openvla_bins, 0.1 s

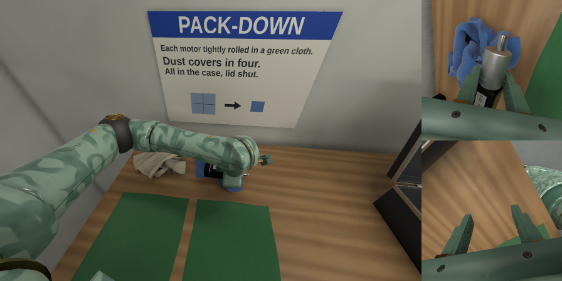R 391 243 239, 0 76 65, -48 57 -67, 58. L 67 107 533, 6 36 93, -13 93 -35, 34. Base. Head 23 40. Camera 533, 0 -76 -65

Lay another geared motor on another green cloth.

128 128 128 128 128 128 134 129 138 118 128 128 128 57 128 128 128 128 128
